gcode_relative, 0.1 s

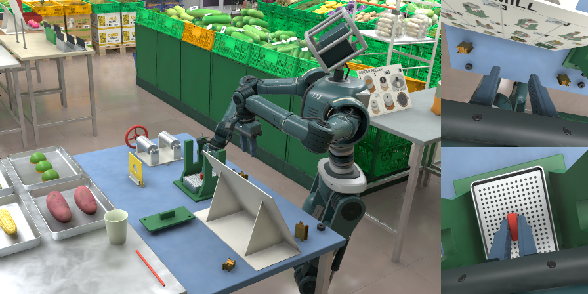R 547 -33 911, 36 20 -91, 51 -86 1, 11. L 394 264 1161, -14 -9 -99, 52 -86 0, 42. Base. Camera 575 1844 1861, -5 -92 -40, -100 4 3

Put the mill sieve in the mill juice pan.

T1 G91 G1 X0.0 Y0.2 Z-0.6 A0.0 B0.0 C0.0 S0.5
